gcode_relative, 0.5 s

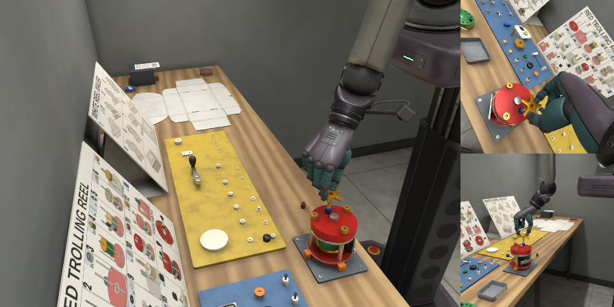R 359 222 155, -1 0 -100, 78 63 0, 9, tips 15 29 124, 15 60 126, 7 45 66, -10 42 58, -22 41 53. Base. Camera 629 773 614, -11 -84 -53, -99 15 -3

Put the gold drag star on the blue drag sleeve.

G91 G1 X0.4 Y-0.6 Z-5.3 A0.3 B0.6 C-0.1 S0.0
